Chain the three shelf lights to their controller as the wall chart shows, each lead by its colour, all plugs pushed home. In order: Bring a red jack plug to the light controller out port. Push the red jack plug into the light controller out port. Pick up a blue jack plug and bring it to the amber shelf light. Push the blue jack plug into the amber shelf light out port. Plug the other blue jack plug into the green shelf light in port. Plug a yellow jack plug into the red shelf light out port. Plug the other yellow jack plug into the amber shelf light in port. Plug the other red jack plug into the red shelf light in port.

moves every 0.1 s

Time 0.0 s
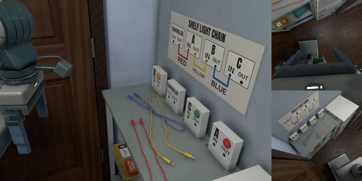C530 R448587350500600500504500400110e369503383

hold
B505500500
B517500500
B533500500
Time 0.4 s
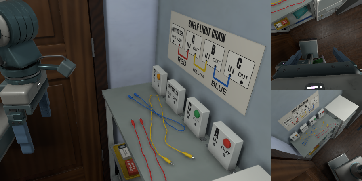C530 R451586350501600500504500400110e372503383

B548500501
B556500501
B557500501
B551500500
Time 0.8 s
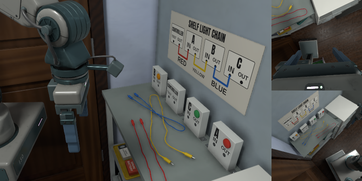C530 R474587351500600500504500400110e393503384

B541500500
B525500500
hold
hold
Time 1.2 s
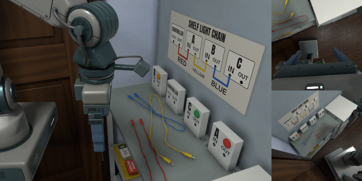C530 R484587351500600500504500400110e405503384

hold
hold
hold
hold
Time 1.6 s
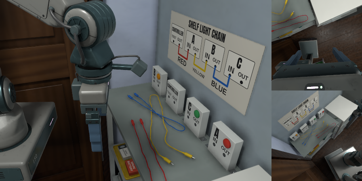C530 R483587351500600500504500400110e404503384

R501502506500497499479
R504506515500493498460
R507511528500489497476
R510516539501485496477
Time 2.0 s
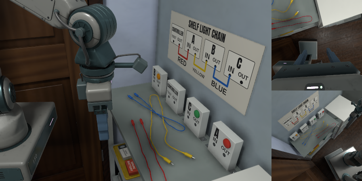C530 R484589357503600500513500401068e404502386

R512519547501483495500
R512521549502482495479
R512521550502482495500
R512522549502482495500
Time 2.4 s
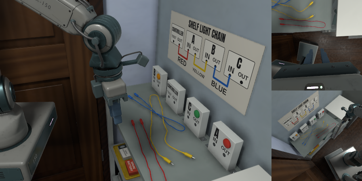C530 R490599379510599504540500408026e405502389

R512522550503482496500
R512522550503482496500e515505486
R513522549503482496500e519507483
R512523549503483496500e523509483
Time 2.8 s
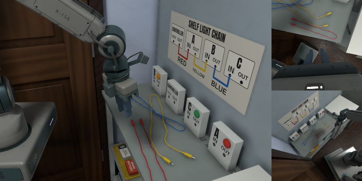C530 R495607397513599510560500420026e411504385

R513523549504483496500
R513524549504482496500
R512524548504482496500
R512525548504482497500
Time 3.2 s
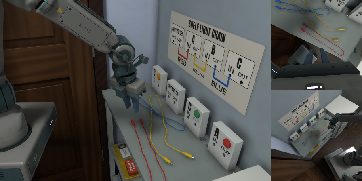C530 R500617417515597518578500438026e424509379

R512526548505483497500
R512527547505483497500
R511528546505482497500
R511530545505482498500
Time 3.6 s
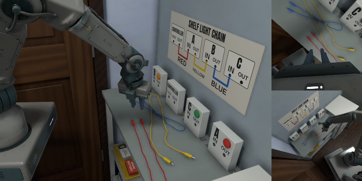C530 R505628437513595528591500459026e442519378

R512532543505483498500
R511534541505483499500
R508534534505483499500
R506533525505484499500
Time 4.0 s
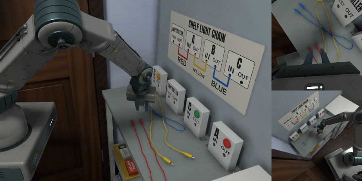C530 R510643455505592538599500486026e460534379

R503526514503488499500
R501517507502493499500
R500508502501497499500
hold
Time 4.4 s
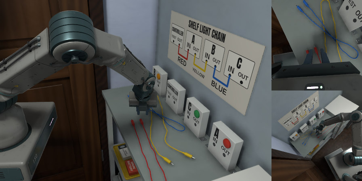C530 R511650458502591541600499496026e466542378

hold
hold
hold
R500504499500497500500
R499510499500492501500
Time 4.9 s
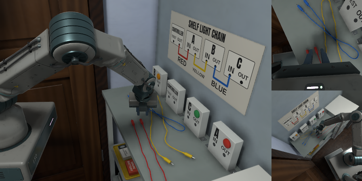C530 R511651458501591541600499498026e467543378

R498517499500487501500
R498521500500484500500
R498521500500485500500
R499518500500489500500
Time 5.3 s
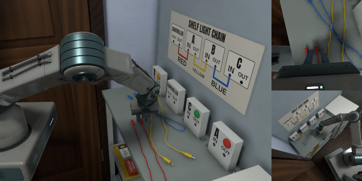C530 R510658457493591540599500517026e472553376

R500512500500494500500
R500508500
hold
hold
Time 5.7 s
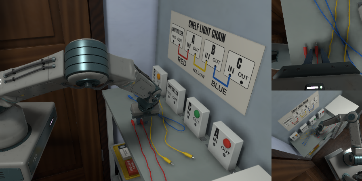C530 R510662457491591540598500522026e474556376

hold
R500500500500500500474
hold
hold
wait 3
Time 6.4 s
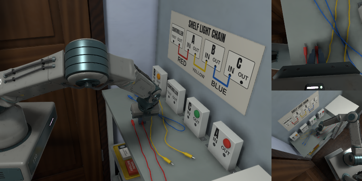C530 R510662457491591540598500522011e474556376

R500497500500501500500
R500494500500503500500
R501489501500508500500
R503486503500513500500e493484502
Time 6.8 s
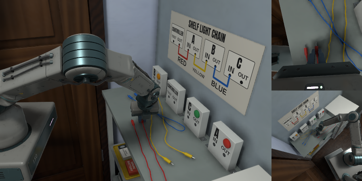C530 R510659458494591540599500514011e472554376

R506483505500517500500e491480507
R508484507500519500500
R511486509500521500500
R512488510500521500500
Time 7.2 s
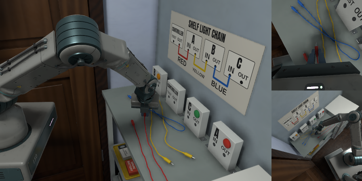C530 R514653461505591541599500486011e469545381

R513490511500520500500
R513491512500520499500
R514493513500521499500
R515495512500521500500
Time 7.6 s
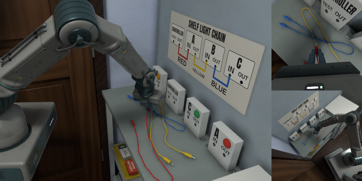C530 R520650466517591537591500458011e466537393

R515497512500520500500
R515498512500520500500
R515499513500521500500
R515500513500521500500
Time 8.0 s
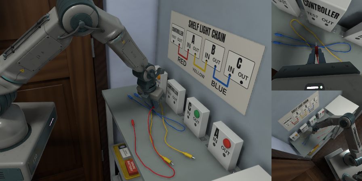C530 R526649471526591531575501434011e464534408

R516501512500520499500
R516502511499520499500
R516503511499521500500
R516503511500521500500
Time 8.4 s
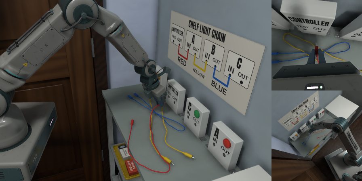C530 R532650475534591523556500417011e461534424

R515503508500518500500
R514502506500515500500
R510502504500511500500
R506502502500506500500
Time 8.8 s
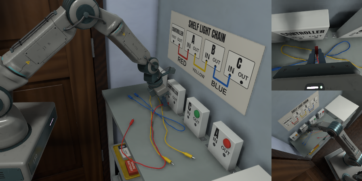C530 R538651478538591515535501406011e460537435

hold
hold
hold
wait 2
R502499501
